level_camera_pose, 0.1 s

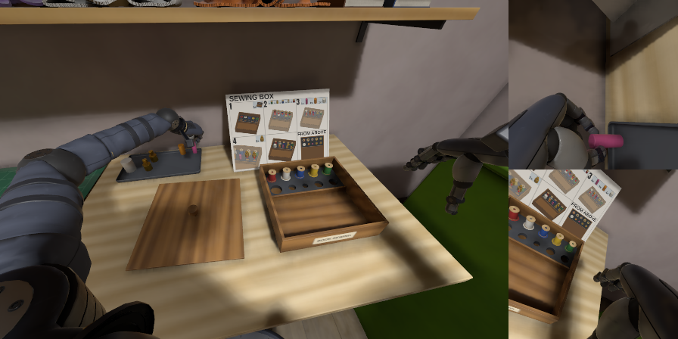R 363 273 257, 0 100 0, 0 0 100, 96, tips 15 -12 123, 21 106 124, 4 106 125, -13 107 122, -28 104 102. L -274 457 683, -34 89 30, -66 0 -75, 5, tips 15 -32 124, 16 -61 125, 7 -44 67, -10 -40 59, -21 -40 54. Base. Head 20 42. Camera 1310, 0 67 74, 100 0 0
R591568314500600500500500600096t500500500i500500500m500500500r500500500l500500500 L431614421466589530434500425005t500500500i500500500m500500500r500500500l500500500 B500500500 E500500

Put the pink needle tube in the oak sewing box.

L432611421466589530434500425000t501489497i502511497m500500498r500499498l500499499
